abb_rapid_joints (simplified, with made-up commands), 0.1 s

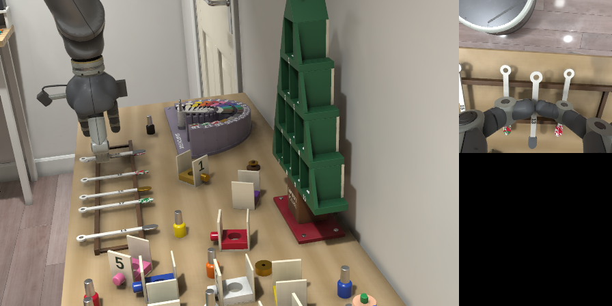R joints -14 41 -13 119 21 25 -86, 522 27 41, 2 2 -100, 52 86 3, 1, tips 0 -14 158, 30 119 161, 0 10 160, -30 120 161. Torso joints 817. Camera -6 -944 513, 61 68 -41, 72 -69 -6
MoveAbsJ [-14.2,41.4,-13.1,118.6,20.5,25.3,-86.2], v10, fine, tool0;
g_MoveTo 0.8;
Set_thumb [0.0,-13.9,157.9];
Set_index [30.3,119.4,161.3];
Set_middle [0.0,10.2,160.4];
Set_ring [-30.3,119.7,160.9];
Set_torso [817.0];

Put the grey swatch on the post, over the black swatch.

MoveAbsJ [-15.0,40.3,-14.1,118.4,19.6,27.0,-85.5], v50, fine, tool0;
g_MoveTo 0.4;
Set_thumb [0.0,-11.9,156.9];
Set_index [30.3,120.4,160.9];
Set_middle [0.0,7.2,158.4];
Set_ring [-30.3,119.3,160.8];
